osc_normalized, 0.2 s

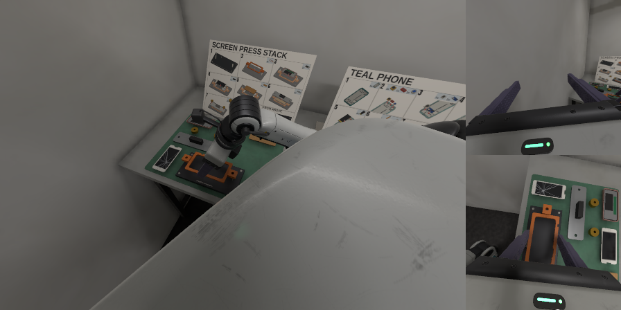R 406 -195 64, 40 19 -90, 44 -90 1, 76. L 361 385 427, 91 -41 -11, -41 -91 0, 128. Base. Head -42 52. Camera 125 -50 505, 45 -41 -79, -68 -74 0

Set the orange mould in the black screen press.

[0.001, 0.001, -0.008, 0.001, 0.000, 0.014, -0.11, 0.000, 0.000, 0.000, 0.000, 0.000, 0.000, -1.00, 0.000, 0.000, 0.000, 0.000, 0.000]
